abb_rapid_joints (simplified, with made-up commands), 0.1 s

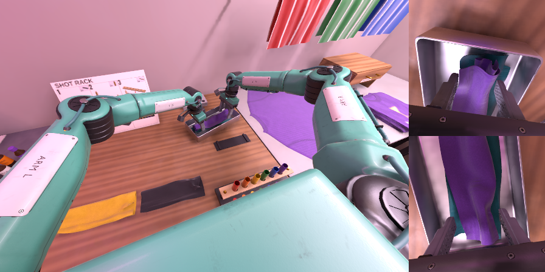R joints 91 46 -111 70 -71 70 -85, 687 -367 861, -5 19 -98, 97 25 0, 66. L joints 89 -10 -111 56 -77 62 -11, 641 -190 861, 5 -17 -98, 97 25 1, 56. Torso joints 632. Base. Camera 129 -29 1418, 60 -22 -77, -35 -94 0
T_ROB_R: MoveAbsJ [90.7,45.7,-111.1,70.2,-70.8,69.5,-85.3], v10, fine, tool0;
T_ROB_R: g_MoveTo 65.9;
T_ROB_L: MoveAbsJ [89.1,-10.4,-111.1,56.4,-77.3,62.0,-10.8], v10, fine, tool0;
T_ROB_L: g_MoveTo 55.6;
Set_torso [631.9];
Set_base [0.0,0.0,0.0];

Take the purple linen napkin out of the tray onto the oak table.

T_ROB_R: MoveAbsJ [90.8,45.9,-111.1,70.5,-71.1,69.2,-85.1], v20, fine, tool0;
T_ROB_R: g_MoveTo 93.9;
T_ROB_L: MoveAbsJ [89.1,-10.5,-111.1,56.4,-77.2,62.0,-10.7], v20, fine, tool0;
T_ROB_L: g_MoveTo 93.6;
